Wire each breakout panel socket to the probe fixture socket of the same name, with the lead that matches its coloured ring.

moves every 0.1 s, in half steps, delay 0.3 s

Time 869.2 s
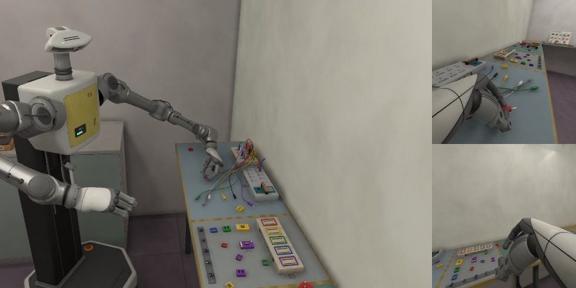C525 R444653466557567547581462456008t517533622i519568624m507546580r489544571e324584452 L500716622461579453422500563000t518460622i520439623m507453571r489456563e430668715

L498498501t501490496r500498499
L500492500500500497500t501490496
L507466499508500491500t501490496
L516440498519500482500t501490497
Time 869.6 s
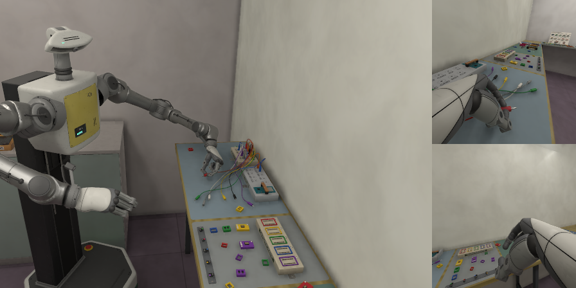C525 R444653466557567547581462456008t517533622i519568624m507546580r489544571e324584452 L500714622461579452422500563000t518460622i519439623m507452568r489454560e430668716

L526428497527500473500t501489496i502511495
L533430494535500467500t501488496
L545444492537500463500t501486494i502513493
L554460491539500462500t501484493i502515491
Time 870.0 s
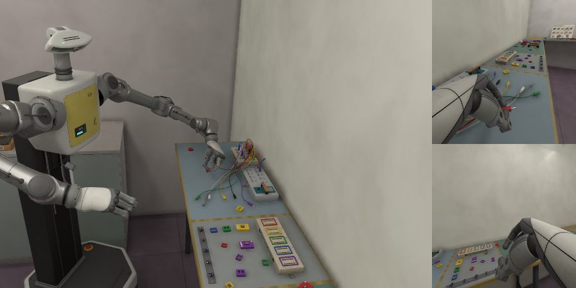C525 R444653466557567547581462456008t517533622i519568624m507546580r489544571e324584452 L503706621469587461422501563000t518460622i519439623m507452568r489453560e432663717

L555480492540500460500t502482492i503517490
L555494492540500460500t502480491i502519489
L555506492540500460500t502478490i501521487
L555516492542500459500t502478490
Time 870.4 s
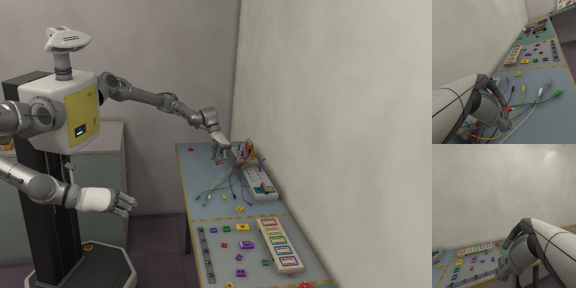C525 R444653466557567547581462456008t517533622i519568624m507546580r489544571e324584452 L515696621495599487423504564000t518460622i522440623m507452568r489453560e441657713

L555522492542500459500t503478490
L555526495540500460500t503477489
L559532497540500460500t503477489
L562534502540502460500t503478489
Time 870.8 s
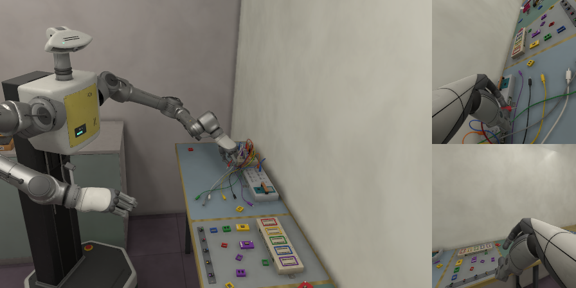C525 R444653466557567547581462456008t517533622i519568624m507546580r489544571e324584452 L528698620524595518425507566000t518460622i520440623m507452568r489453560e448659703

L566536512537502463500t503478490
L564536526534500468500t503478490e507516461
L545528541524500479500t503478490
L524518547513502487500t503477489
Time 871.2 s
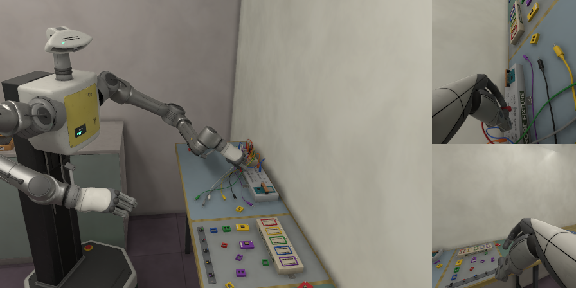C525 R444654466557567547581462456008t517533622i519568624m507546580r489544571e324583452 L545703621552572545428509568000t518460622i520439623m507452568r489453560e452666688

L510510548t502480491i503519489
L505504545t502485494i502514493m500499499r500500499
L504500540t501490496i501509495
L505498539t501490496
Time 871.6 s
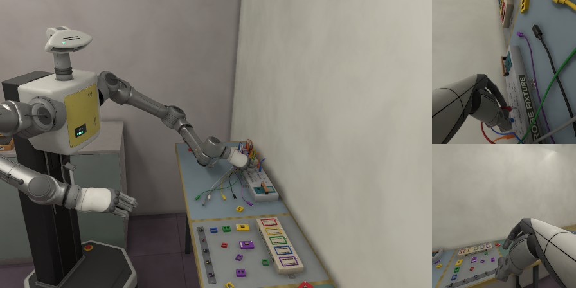C525 R444653466557567547581462456008t517533622i519568624m507546580r489544571e324583452 L553707630560560553429509570000t518460622i520439623m507452568r489453560e451667689

L505500539t501490496
L504500540t501490496r500500501
L504500540
L504498537
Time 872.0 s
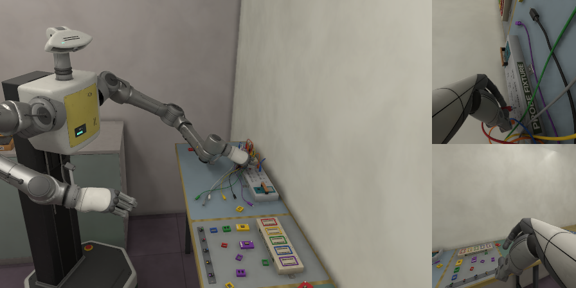C525 R444653466557567547581462456008t517533622i519568624m507546580r489544571e324583452 L554707637560560553429509570000t518460622i519439623m507451567r489453559e449666693

L503498523e500490510
L499498506
L494496487
L493496475
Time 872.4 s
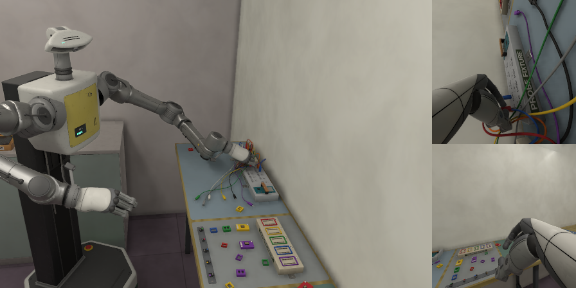C525 R444653466557567547581462456008t517533622i519568624m507546580r489544571e324583452 L555707645560560553429509570000t518460622i519439623m507451567r489453560e447665698

L495492481
L497490492
L498492501
hold
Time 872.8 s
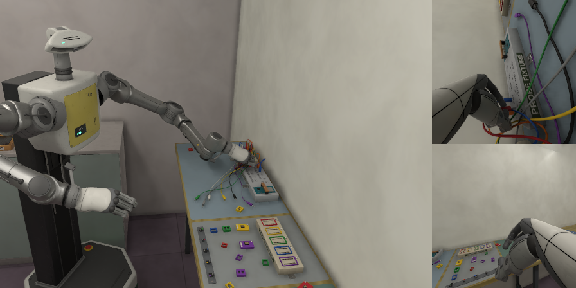C525 R444653466557567547581462456008t517533622i519568624m507546580r489544571e324583452 L555707641560560553429509570000t518460622i519439623m507451567r489453560e448664697

hold
Lt501490496i502510496m500501501
Lt501490496
L498502501501506502500t501490496
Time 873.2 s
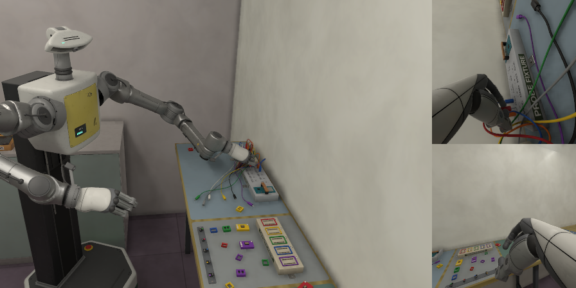C525 R444653466557567547581462456008t517533622i519568624m507546580r489544571e324583452 L555706641560560553429509570000t518460622i519439623m507451567r489453560e449664697

L498506501500514503500t501490496
L497508502t500490496
L498508504t500490496
L500506503t500490496
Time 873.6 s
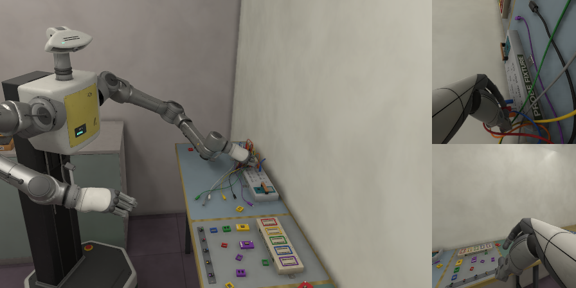C525 R444654466557567547581462456008t517533622i519568624m507546580r489544571e324583452 L555707641562561550432508573000t518460622i520439624m507452568r489453560e448663698

L498506501t500490496
L498506501t500490496
L498506501t500490496
Lt500490496
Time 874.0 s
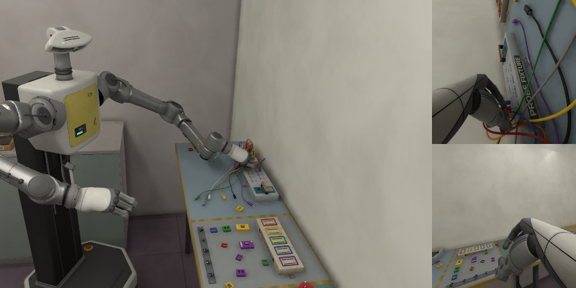C525 R444653466557567547581462456008t517533622i519568624m507546580r489544571e324583452 L555709641562561549433508574000t518460622i520439624m507452568r489453560e448664698

Lt501488496i502511495
Lt501486495i502513493
Lt501484493i502515491
L500502503t502481491i503519489
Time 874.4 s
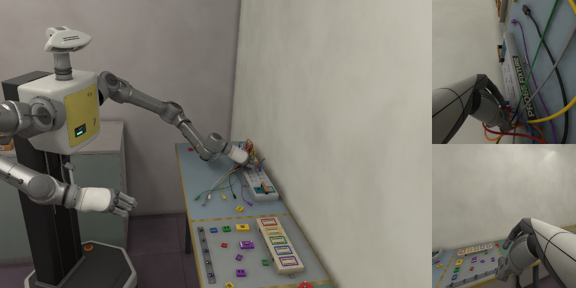C525 R444653466557567547581462456008t517533622i519568624m507546580r489544571e324584452 L555709641562561549433508574000t518460622i520439624m507452568r489453560e448664698

L501508504t502478490i504520488
L501514504499502498500t502477489i504521487
L501516504495500497500t502477489i504521487
L501518507495500497500t502477489i504522486
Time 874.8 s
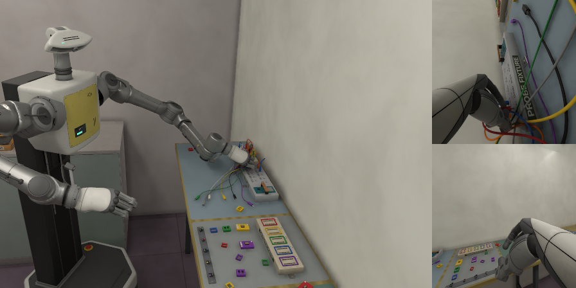C525 R444653466557567547581462456008t517533622i519568624m507546580r489544571e324584452 L555710641562561549433508574000t518460622i519439623m507452568r489453560e448665697

L501522507t502477490
L501524504t502478490
L504522505t502477490
Lt502477490
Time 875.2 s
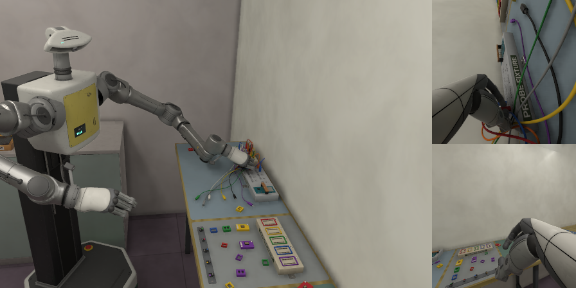C525 R444653466557567547581462456008t517533622i519568624m507546580r489544571e324584452 L555712641564561547434511574000t518460621i520439623m507452568r489453560e446667697

Lt502477490i504521487
Lt502477490
Lt502477490
Lt502477490
Lt502477490
Lt502477490
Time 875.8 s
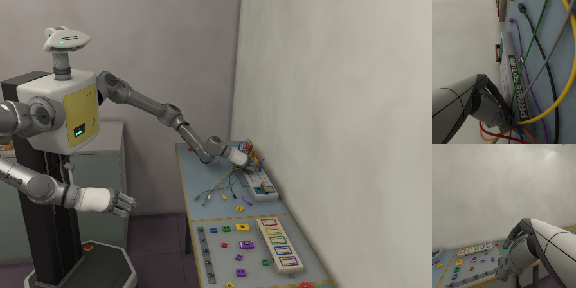C525 R444653466557567547581462456008t517533622i519568624m507546580r489544571e324584451 L555713641564561547434512574000t518460621i520440623m507452568r489453560e446668697

L501516504t502477490
Lt502477490
Lt502477490
L498508501502500503500t502477490
L497500500504500505500t502477490
L497496500504500505500t502477490
L494494499t502477490
Lt502477490
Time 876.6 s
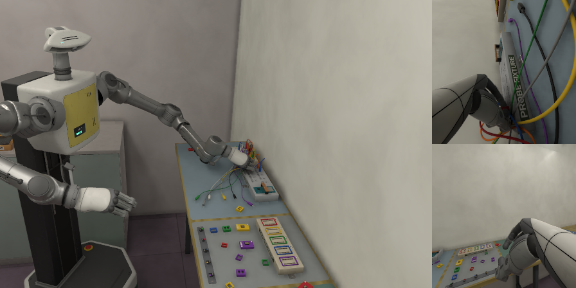C525 R444654466557567547581462456008t517533622i519568624m507546580r489544571e324584451 L555713641563561548434510574000t518460621i520440623m507452568r489453560e446667697

Lt502482492i503517490
L497496500t502482492i503518490
Lt502479491i504520488
Lt502477489i504522486
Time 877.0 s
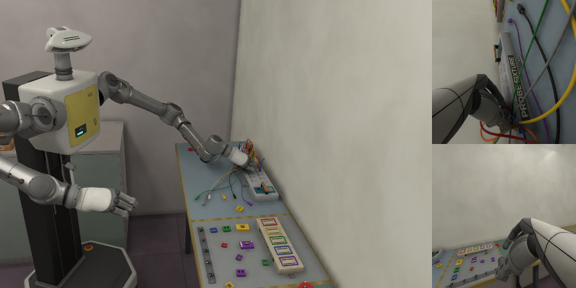C525 R445653466557567547581462456008t517533622i519568624m507546580r489544571e324584452 L555712641562561549434508574000t518459622i520440623m507452568r489453560e447666697

Lt502477489
L498500501t501484493i503516491m500500502r500501502
L498504501t500496498i501504497m500501506r500503507
Lt499504500i499495500m500503509r500502506
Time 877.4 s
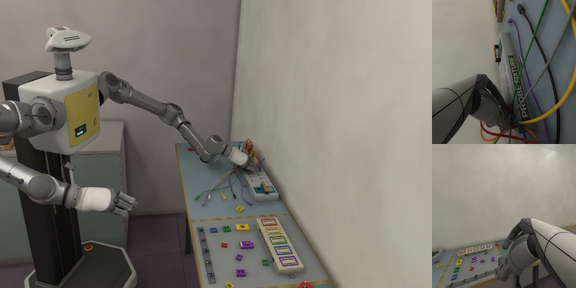C525 R444653466557567547581462456008t517533622i519568624m507546580r489544571e324583452 L555712641562561549434508574000t518460622i519440623m507452568r489453560e447666697

L494498499t499505500i497494500m500501509r500502508
L484472490t499505501i498494501m500500506e505484506
L472444481t499504501i499497501e510472513
L459426471492498506500t500501500i500500501e512466516
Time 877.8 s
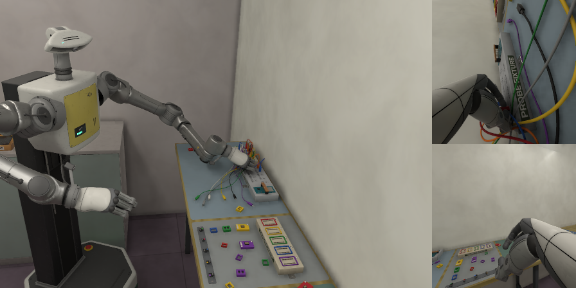C525 R444653466557567547581462456008t517533622i519568624m507546580r489544571e324583452 L555713641562561549434508574000t518462622i519437623m507454576r489456567e447666697

L453418466483496514500i500501500e514462514
L451420465476494521500e516460510
L450430463471492525500t500501500i500499499e515462506
L444452458467492529500t500502500
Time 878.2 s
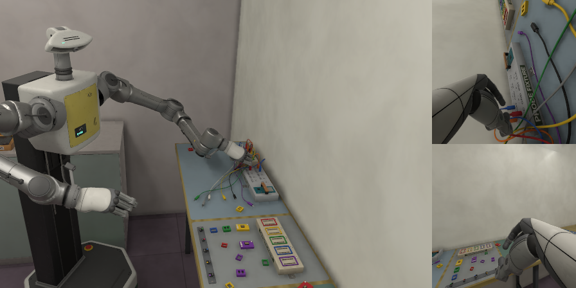C525 R444653466557567547581462456008t517533622i519568624m507546580r489544571e324583452 L548701635560565547433509574007t517466622i518433624m507454580r489457571e448661700

L438476454464492531500i500498500
L437492453465492533500
L438500454464492531500
L440504456462492533500
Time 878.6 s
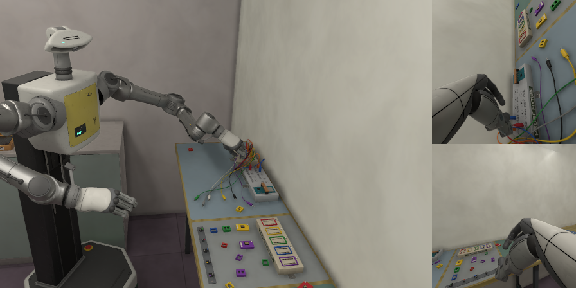C525 R444653466557567548581462456008t517533622i519568624m507546580r489544571e324583452 L536689626543584532427511568008t517467622i518432623m507453580r489457571e450654702

L442506459462492533500
L442508459464492531500
L441512458464492531500
L442518456464492531500
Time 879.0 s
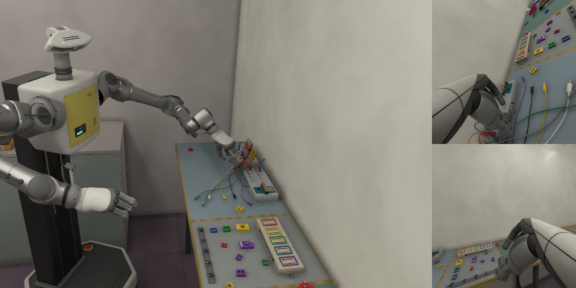C525 R444653466557567548581462456008t517533622i519568624m507546580r489544571e324583452 L521690614520598509421511560009t517467622i518431624m507453580r489457571e449657702

L442526456464492531500
L442540456465492530500
L449554461469494525500
L461566470473496521500
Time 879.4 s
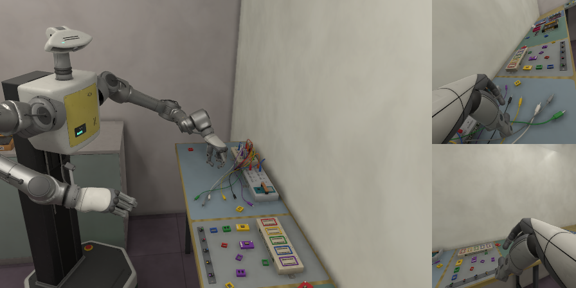C525 R444653466557567547581462456008t517533622i519568624m507546580r489544571e324583452 L508694604496598482415506553009t517467622i518431624m507453580r489457571e445664702

L475570479480496516500
L486564488487496510500
L492554493494498505500e485522491
L495530497
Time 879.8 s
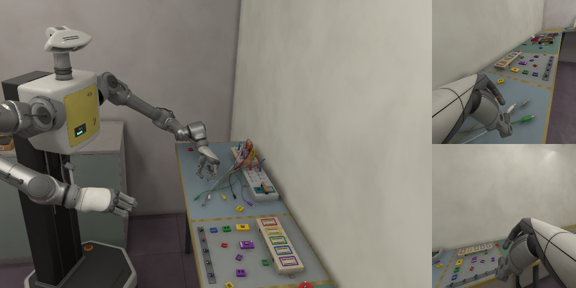C525 R444653466557567547581462456008t517533622i519568624m507546580r489544571e324583452 L497708594479589460412501548009t517467622i518431624m507453580r489457571e435678699

hold
hold
L500498503
L498500501
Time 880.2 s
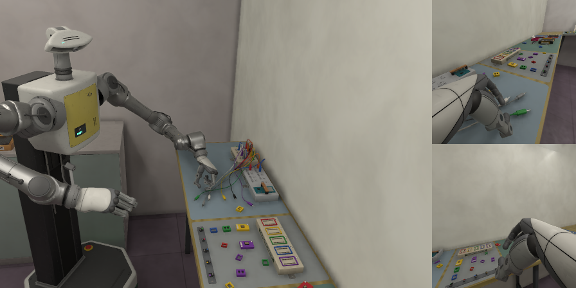C525 R444654466557567547581462456008t517533622i519568624m507546580r489544571e324584452 L496715592477587457412500547009t517467622i518431624m507453580r489457571e433681698

L490506487500502500500
L482512474500504500500
L481518469500506500500
L482522471500506500500
L487522480
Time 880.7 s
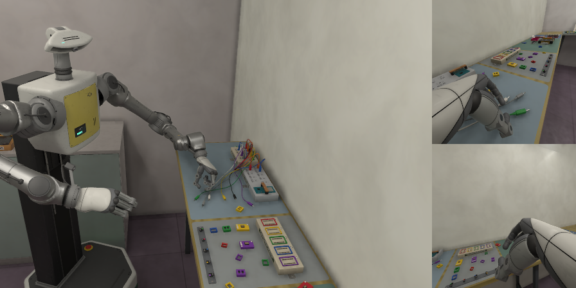C525 R444653466557567547581462456008t517533622i519568624m507546580r489544571e324584452 L495717590477587457412500548009t517467622i518431624m507453580r489457571e433683696

L490518487
L495512497
L497508500
L498504501
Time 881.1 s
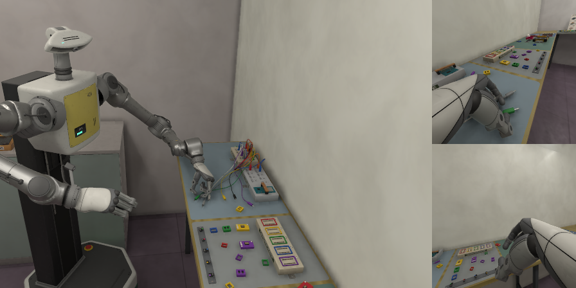C525 R444654466557567547581462456008t517533622i519568624m507546580r489544571e324584452 L492721585475588458414500551009t517467622i518431624m507453580r489457571e433685693

hold
hold
Lt500497500i500503500
Lt501496500i500505500
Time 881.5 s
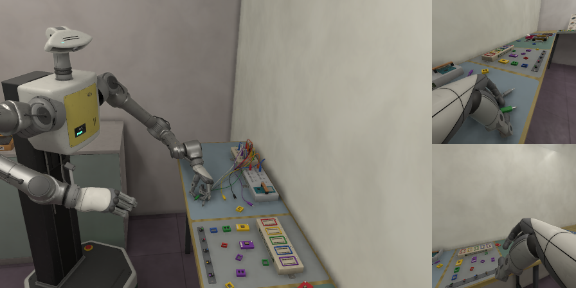C525 R444653466557567547581462456008t517533622i519568624m507546580r489544571e324584452 L491723584476588458414500550009t517467622i518431623m507453580r489457571e432686692

hold
Lt500496500i500505500
Lt501496500i501504500
Lt501496500i501504500
Lt500499500i500504500
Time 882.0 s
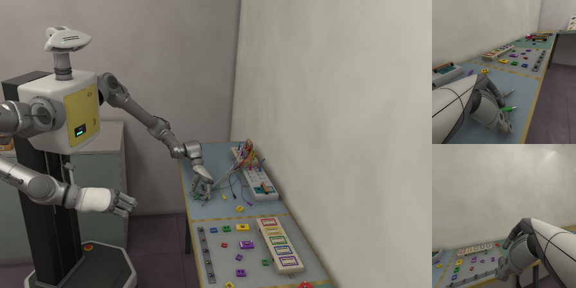C525 R444654466557567547581462456008t517533622i519568624m507546580r489544571e324584452 L491723584476588458414500550003t517464622i519435623m507454580r489457571e432686692

Lt501492498i501508497m500499499r500500499
Lt502483493i503516491m500500497r500500497
Lt503476489i505522486m500500496
L497496502t503477489r500500497
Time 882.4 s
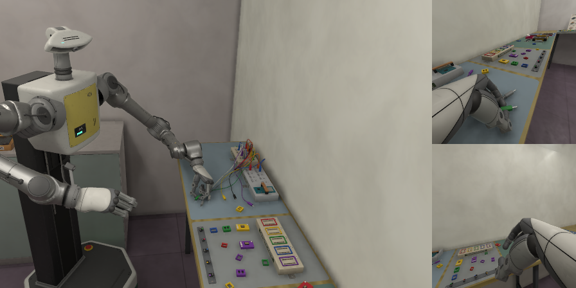C525 R444653466557567547581462456008t517533622i519568624m507546580r489544571e324584452 L491723584476588458414500550000t518461622i519438624m507453580r489457571e432686692

L498488501t502480491i503519488m500500497r500500497
L500478503t501485494i503514492m500500497r500500497
L500470503t501490497i502509496m500500497r500500497
L498466501t501490497m500500497r500499497
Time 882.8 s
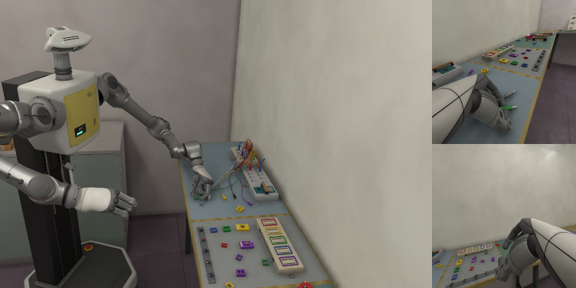C525 R444653466557567547581462456008t517533622i519568624m507546580r489544571e324584452 L491723584475588458414500550000t518460622i519440623m507453575r489457567e432686692

L498468501t501490496m500500497r500499497
L500476503t501490496i501510495m500500497
Lt501490496m500499497r500499498
L498496501t501490497
